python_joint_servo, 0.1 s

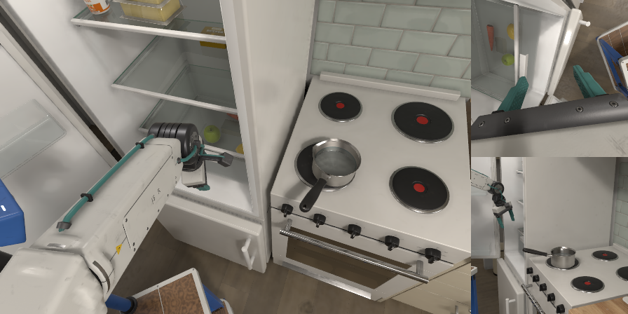R joints -60 -4 119 1 46 78, 482 395 182, 15 28 -95, -30 -90 -31, 80. Camera 474 -24 783, 14 57 -81, 91 -39 -12
arm.servo_j([-1.040, -0.063, 2.076, 0.017, 0.807, 1.358])
arm.gripper.move(0.080)

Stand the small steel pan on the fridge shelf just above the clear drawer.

arm.servo_j([-0.930, -0.151, 2.256, 0.020, 0.561, 1.413])
arm.gripper.move(0.070)
